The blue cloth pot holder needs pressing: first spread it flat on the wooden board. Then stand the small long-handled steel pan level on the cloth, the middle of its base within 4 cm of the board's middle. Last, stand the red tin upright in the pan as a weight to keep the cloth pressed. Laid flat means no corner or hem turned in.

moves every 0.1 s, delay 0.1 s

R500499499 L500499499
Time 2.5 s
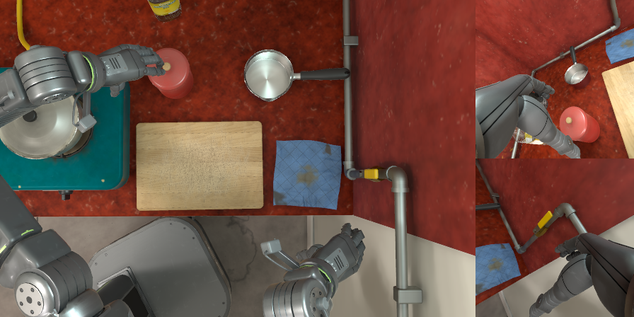C588 R540681220500600500589500546081t513490603i518589604m503590605r489590602l476588586e526624134 L454692295500600500411500454080t513510603i518411604m503410605r489410602l476412586e371682260

R500498499 L500497499
R499494498e500495501 L500494499e500495500
R499488498e500489501 L499488498e500489500
R499482498e500482501 L499482498e499482499
R500476498e500477501 L499476498e500477500
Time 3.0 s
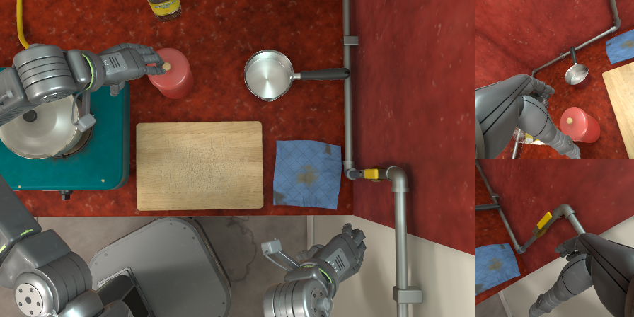C588 R540678220500600500589500546081t513490603i518589604m503590605r489590602l476588586e526621134 L454689295500600500411500454080t513510603i518411604m503410605r489410602l476412586e371679260

R500470499e500474501 L500470499e501473501
R500466499e499472500 L500466499e502471502
R499468499e499473501 L500468499e502472502
R499471498e499474501 L499470499e501473501
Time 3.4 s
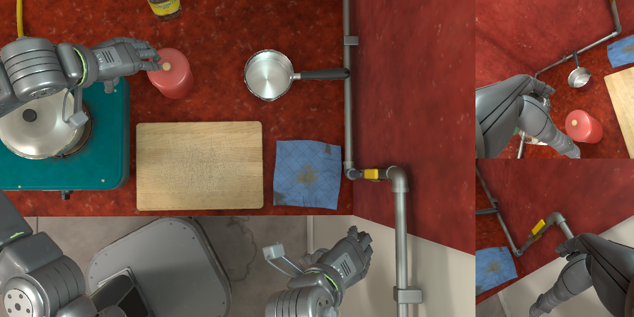C588 R540669220500600500589500546081t513490603i518589604m503590605r489590602l476588586e526612134 L454680295500600500411500454080t513510603i518411604m503410605r489410602l476412586e372670260

R500474498e500475501 L499473499e500475500
R500474499e500475501 L499473498e500474500
R500474499e500475501 L500474498e500475500
R499475499e500475501 L500475498e500475500
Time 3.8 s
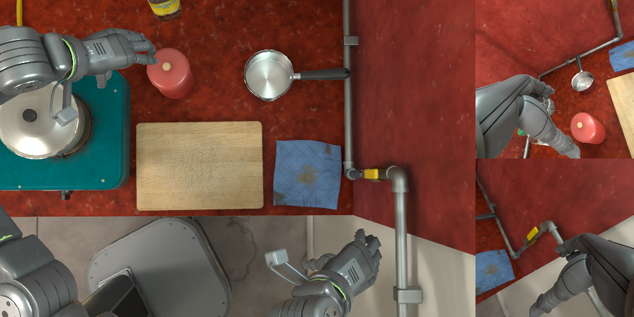C588 R540660220500600500589500546081t513490603i518589604m503590605r489590602l476588586e526603134 L454671295500600500411500454080t513510603i518411604m503410605r489410602l476412586e372661260

R499474498e500475501 L500473499e500474500
R499474498e500475501 L499473499e500474500
R500474498e500475501 L499474499e500475500
R500475499e500475501 L500475498e500476500
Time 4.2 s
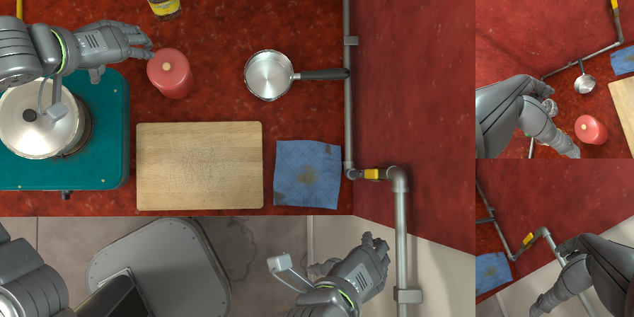C588 R540650220500600500589500546081t513490603i518589604m503590605r489590602l476588586e526594134 L454661295500600500411500454080t513510603i518411604m503410605r489410602l476412586e372653260

R500474499e500475501 L500474498e500475500
R499473499e500475501 L500473499e500474500
R499473498e500475501 L499473499e500474500
R499474498e500475501 L499473499e500474500
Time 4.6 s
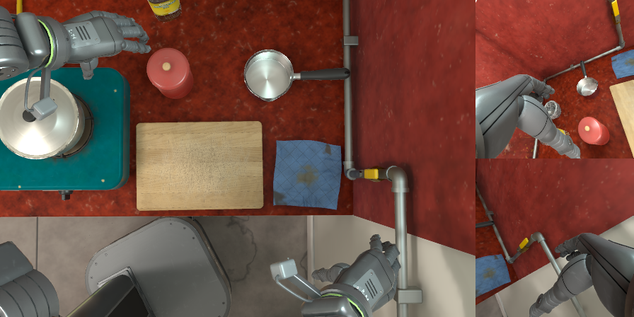C588 R540642221500600500589500546081t513490603i518589604m503590605r489590602l476588586e526586134 L454653295500600500411500454080t513510603i518411604m503410605r489410602l476412586e372644260

R500475498e500475501 L499475498e500475500
R500475498e500475501 L500475498e500475500
R500475499e500475501 L500475498e500475500
R499474499e500475501 L500474499e500475500
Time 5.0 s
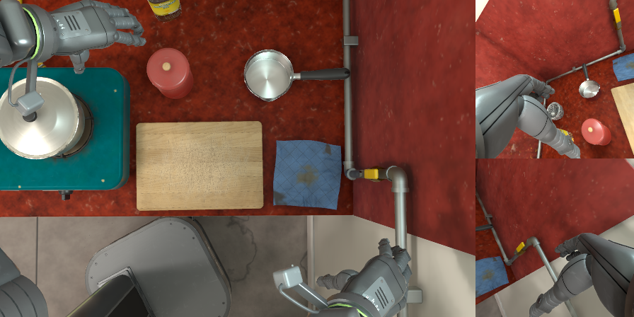C588 R540633220500600500589500546081t513490603i518589604m503590605r489590602l476588586e526577134 L454644295500600500411500454080t513510603i518411604m503410605r489410602l476412586e372636260

R499476499e501475502 L499475499e500475500
R499479498e501476502 L499479499e498475498
R500485498e501482502 L499485498e498481498
R500492498
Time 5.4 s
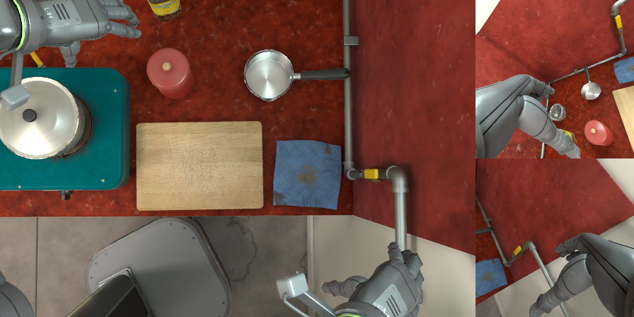C588 R540627221500600500589500546081t513490603i518589604m503590605r489590602l476588586e526569134 L454638295500600500411500454080t513510603i518411604m503410605r489410602l476412586e371628260

L500496498
hold
hold
hold
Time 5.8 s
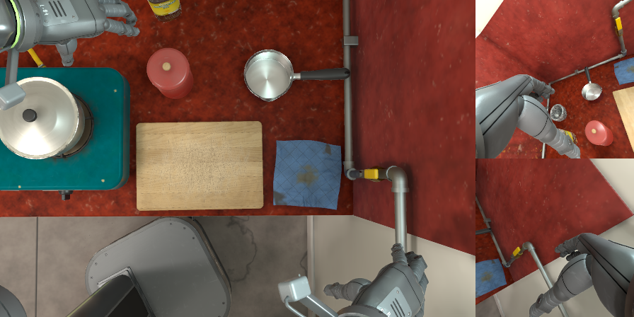C588 R540626221500600500589500546081t513490603i518589604m503590605r489590602l476588586e526569134 L454637295500600500411500454080t513510603i518411604m503410605r489410602l476412586e371627260

L500499498501500499500m500501500r500501500
L503504496503499495500t500494501i500506501m500506500r500506500l500504502
L507511493505497491500t500489501i500511501m500512500r500512500l500509504e493517490
L514523489507495489500t500488501i500512501m500512500r500512500e493527487
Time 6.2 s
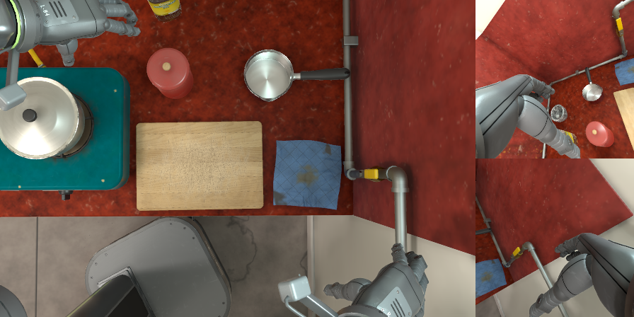C588 R540626221500600500589500546081t513490603i518589604m503590605r489590602l476588586e526569134 L455639295504600502412505453075t513505604i518417605m503416605r490416602l476416588e370629258

L521533484507494487500t500488500i500511500m500512500r500512500l500505502e496534486
L528542481508492487500t500489500i500511500m500512500r500512500l501507502e497540485
L532548478508491486500t500488500i500511500m500512500r500512500l501511502e503544485
L535551476509490486500t500488500i500511500m500512500r500512500l500515502e508543486
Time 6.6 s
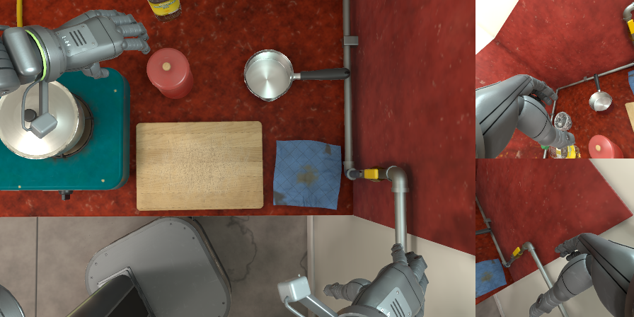C588 R540626221500600500589500546081t513490603i518589604m503590605r489590602l476588586e526569134 L462649291516598511417519447050t513492605i518430606m503430605r490430602l477424591e369641253

L537552475509490487500t500493500i500507500m500504500r500505500l500509501e509539489
L537552474509490487500t500493499i500504499m500502499r500505500l500507500
L537553474509491488500t500501500i500503500m500502500r500502500l500501500
L537553475507491492500t500497500i500503500m500504500r500503500l500503500
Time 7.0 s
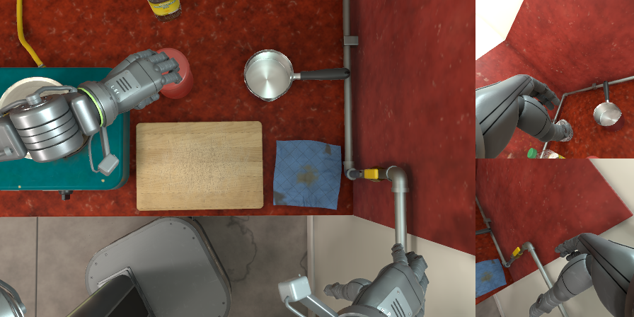C588 R540626220500600500589500546081t513490603i518589604m503590605r489590602l476588586e526569134 L476669283529592525430538440031t513482604i518439605m503438605r490439602l477437592e373654250

L537553476504491495500t501490498i500506499m500503500
L538553476502490498500t500499500i500501500l500501500
L538553476500490499500t500495499i500503499m500502499l500501500
L539553476498490502500t499503501i500498500m500501500
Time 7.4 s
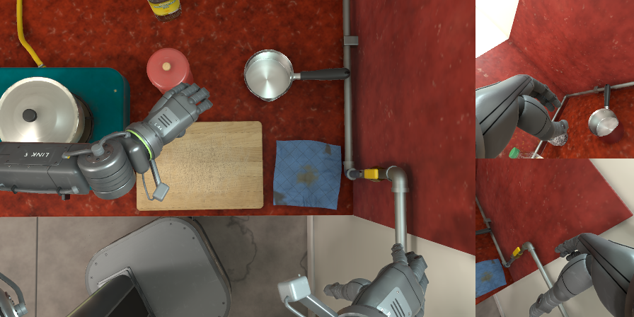C588 R540626221500600500589500546081t513490603i518589604m503590605r489590602l476588586e526569134 L487685277530590531437543435023t513478604i518443605m503441605r490441602l477439592e386670246

R499499498 L539552477495490504500
L540552477493490506500i500498501
L540552477492491506500
L539551477492491506500
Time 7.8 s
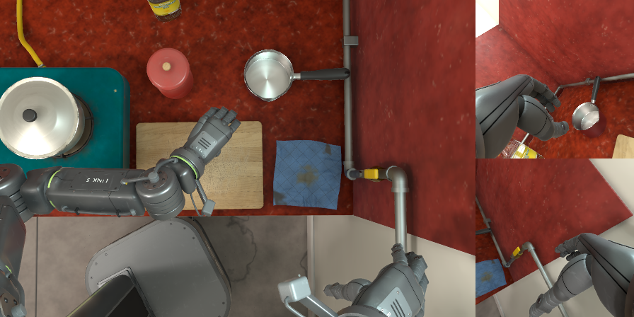C588 R540626220500600500589500546081t513490603i518589604m503590605r489590602l476588586e526569134 L500703270522593529444536425025t512479604i518441605m503441605r490441602l477439592e404685237

L539551477491491506500
L538552478491490506500
L538552478491490505500e554511475
L538552478491490505500e554506479
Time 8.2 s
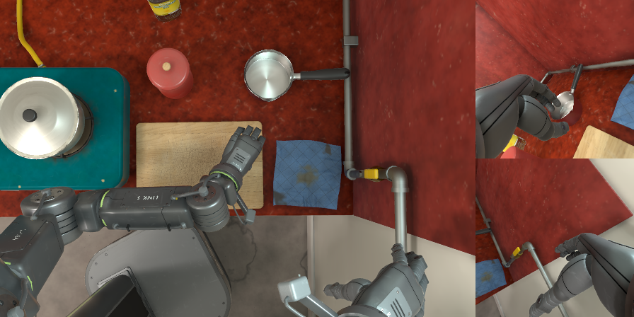C588 R540626220500600500589500546081t513490603i518589604m503590605r489590602l476588586e526568134 L514724262511597520452523415025t512480604i518441606m503441605r490441602l477439592e422692227

L538551479491490504500e554501485
L535549481490490504500
L532544483490491504500
L524534486490493504500
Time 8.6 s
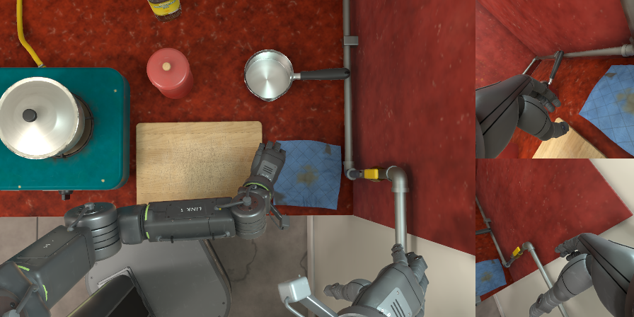C588 R540626220500600500589500546081t513490603i518589604m503590605r489590602l476588586e526568134 L525739256505599512460513409025t512480604i518441606m503441605r490441602l477439592e439692222

L517524490491495504500
L510513494493498502500
hold
hold
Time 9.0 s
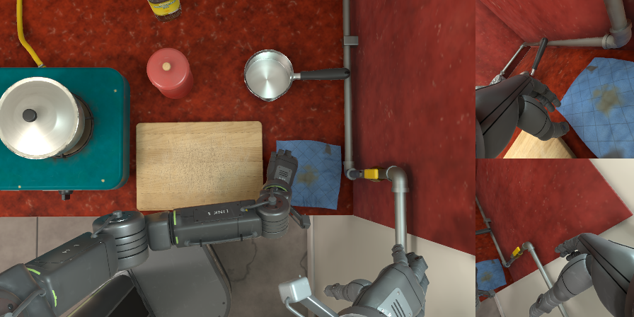C588 R540626220500600500589500546081t513490603i518589604m503590605r489590602l476588586e526568134 L531747253500600502465502406025t512480604i518441606m503441605r490441602l477439592e447690220

hold
hold
hold
hold
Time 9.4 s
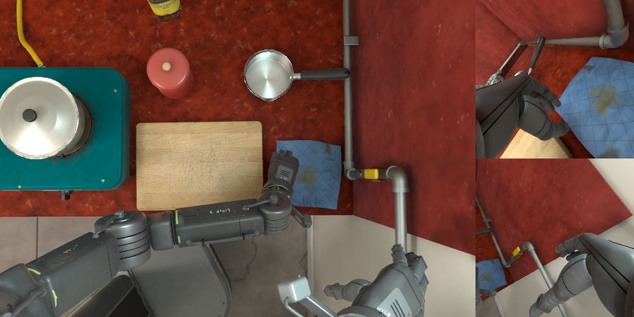C588 R540626220500600500589500546081t513490603i518589604m503590605r489590602l476588586e526568134 L531747253501600502465502406025t512480604i518441606m503441605r490441602l477439592e448690220

hold
L498499499
hold
hold
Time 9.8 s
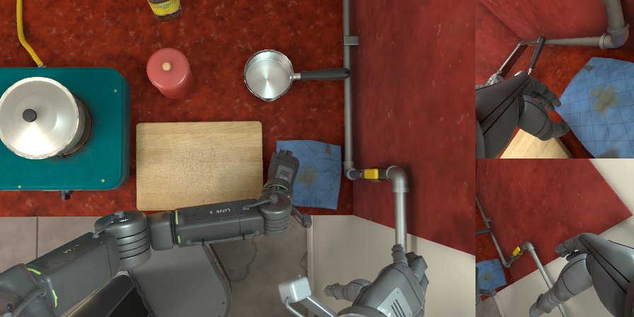C588 R540626220500600500589500546081t513490603i518589604m503590605r489590602l476588586e526568134 L531747253501600502465502406025t512480604i518441606m503441605r490441602l477439592e447690220

hold
L500506499
L501514498
L502524497
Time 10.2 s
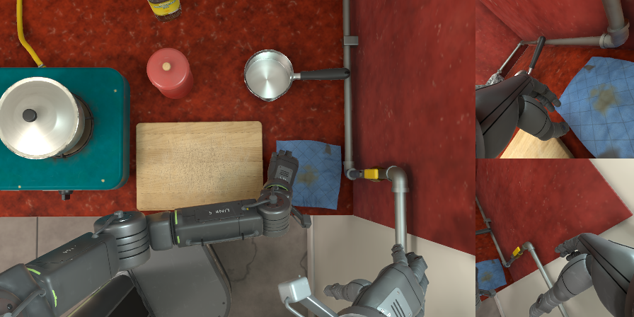C588 R540626220500600500589500546081t513490603i518589604m503590605r489590602l476588586e526568134 L531749253500600502465502406025t512480604i518441606m503441605r490441602l477439592e448690220

L502531496500499500500
L501531497
L500526497
L499519499
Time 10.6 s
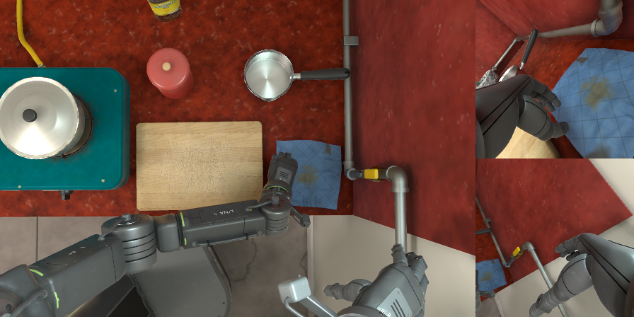C588 R540626220500600500589500546081t513490603i518589604m503590605r489590602l476588586e526568134 L532759252500600502465502406025t512480604i518441606m503441605r490441602l477439592e452688218

L499514499
L499509499
hold
hold
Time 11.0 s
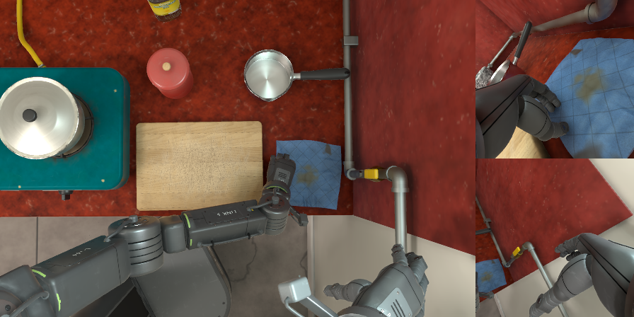C588 R540626220500600500589500546081t513490603i518589604m503590605r489590602l476588586e526568134 L532763252500600502466502406025t512480604i518441606m503442605r490441602l477439592e454688218

hold
hold
Lt500495500i500506500m500504500r500505500l500505500
hold
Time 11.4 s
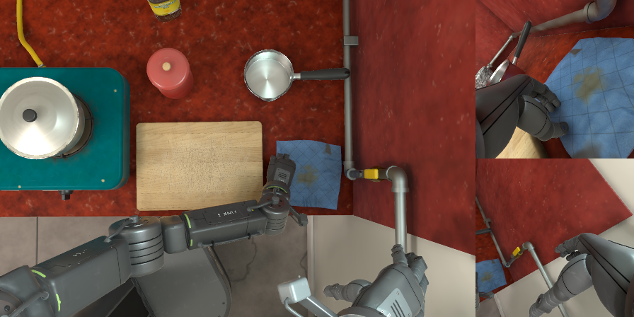C588 R540626220500600500589500546081t513490603i518589604m503590605r489590602l476588586e526569134 L532763252500600502465502406024t512479604i518442606m503442605r490442602l477440592e454688218

Li500506500m500504500r500505500l500505500
Lt501496500i500507500m500504501r500505500l500506500
Lt500496500i500506500m500504501r500505500l500506500
Lt500495500i500507499m500505500r500505500l500506500
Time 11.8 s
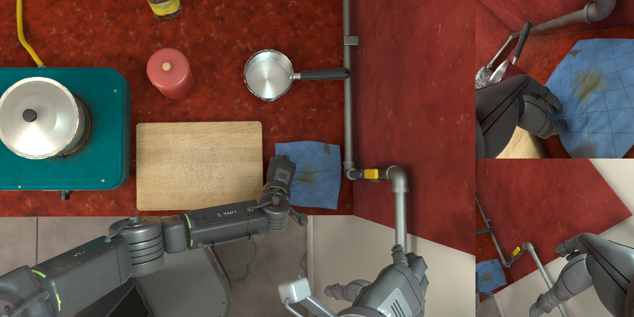C588 R540626220500600500589500546081t513490603i518589604m503590605r489590602l476588586e526569134 L532763252501600502465502406014t512474605i518449606m503447605r490448602l476447592e454688218

Lt500495500i500507500m500506500r500505500l501506500
Lt500495500i500507500m500506500r500505500l501506500
Lt500495500i500507499m500505500r500506500l500506500
Lt500494500i500507498m500506500r500506500l500506500
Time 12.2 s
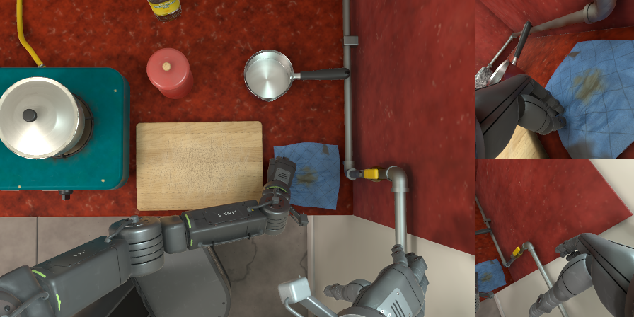C588 R540626220500600500589500546081t513490603i518589604m503590605r489590602l476588586e526569134 L532763252501600502465502406002t513470605i518456606m504454606r489454602l477454592e454688218

Lt500493499m500506499r500506500l500505499
Lt500495499m500506499r500505500
Lt500492498i499503499m500503499
Lt501483494i499507497m500505497
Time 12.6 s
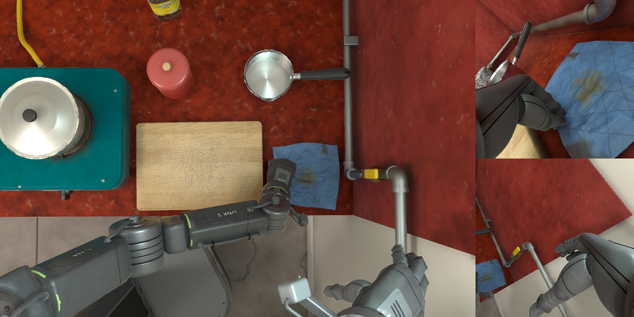C588 R540626220500600500589500546081t513490603i518589604m503590605r489590602l476588586e526569134 L532763252501600502465502406000t513469606i518460605m503457606r489461603l477460591e455688218

Lt502475490i498511495m501507496
Lt503474488i498512494
Lm501508496
hold
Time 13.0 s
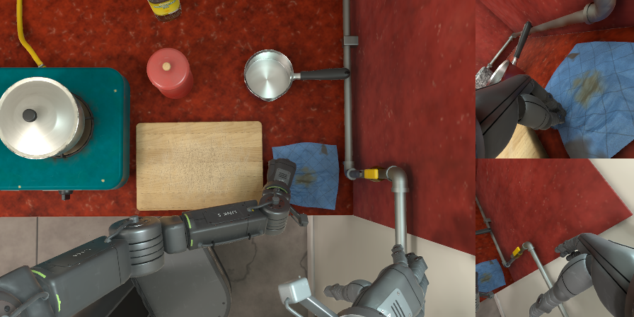C588 R540626220500600500589500546081t513490603i518589604m503590605r489590602l476588586e526569134 L532763251500600502465502406000t512466605i519463604m503456606r489462603l477460591e454688218

Lt503476489i497510495
hold
hold
hold
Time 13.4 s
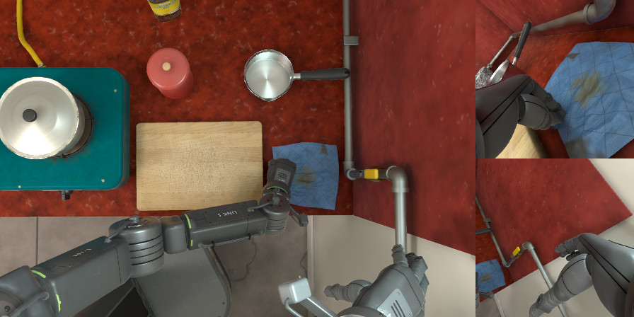C588 R540626220500600500589500546081t513490603i518589604m503590605r489590602l476588586e526569134 L532763251501600502465502406000t511465605i518462604m503456606r489462603l477460591e455688218

hold
hold
L499500500500500501500
L499497500500500503500
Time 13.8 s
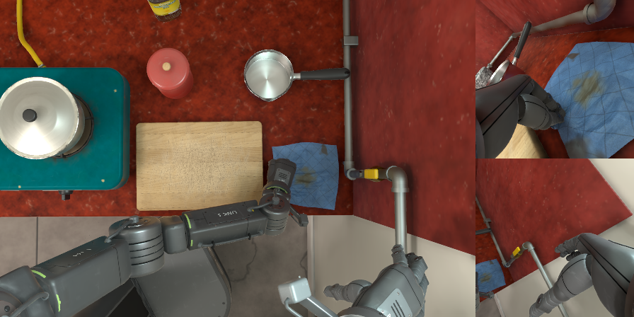C588 R540626220500600500589500546081t513490603i518589604m503590605r489590602l476588586e526569134 L532763251500600502465502406000t511465605i518462604m502456606r489462603l477460591e455687218

L499492500500500505500
L498486500500500506500
L492480500500499506500
L481476501500499506500m501508496
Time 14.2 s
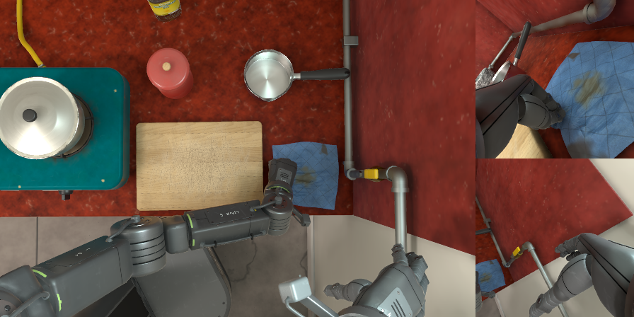C588 R540626220500600500589500546081t513490603i518589604m503590605r489590602l476588586e526568134 L531759252494600502466499406000t510460603i518462604m503457606r489462603l477460591e454688218

L470478502500498506500
L461486503501497506500e467510505
L455493503501496505500t503501501i500498501m501502499r500497500l500499501
L452498503501495504500r500496500l500496500
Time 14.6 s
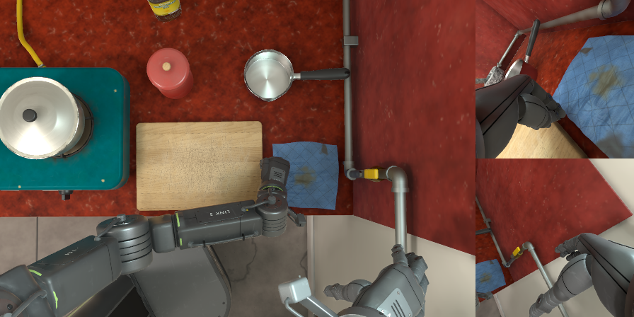C588 R540626220500600500589500546081t513490603i518589604m503590605r489590602l476588586e526568134 L520754253488599502469498405000t510460603i518461604m502457606r489461603l477460592e444691219

L451500502501495502500
L450500502501495501500t503498499
L450500502501495500500t503498499
L451500502501495500500t503499500i499500500
